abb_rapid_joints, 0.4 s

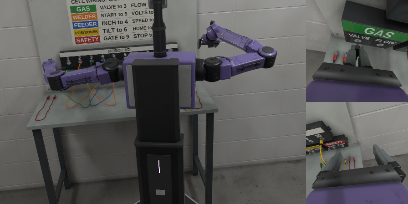R joints 99 72 102 125 45 76 25, 555 -224 1109, 79 18 -59, 23 -97 0, 94. L joints 117 107 63 78 83 51 -32, 451 743 911, 69 17 -70, 24 -97 1, 15. Torso joints 701. Base. Camera -1446 -211 1628, 90 16 -41, 15 -99 -6
T_ROB_R: MoveAbsJ [98.7,71.7,101.9,125.3,45.5,76.2,25.2], vmax, fine, tool0;
T_ROB_R: g_MoveTo 94.0;
T_ROB_L: MoveAbsJ [116.9,107.0,63.1,78.2,83.0,51.0,-32.3], vmax, fine, tool0;
T_ROB_L: g_MoveTo 14.5;
Set_torso [700.5];
Set_base [0.0,0.0,0.0];

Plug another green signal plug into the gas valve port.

T_ROB_L: MoveAbsJ [116.2,105.3,63.4,77.2,81.6,52.2,-30.8], vmax, fine, tool0;
T_ROB_L: g_MoveTo 0.0;
Set_base [-0.1,0.0,0.0];
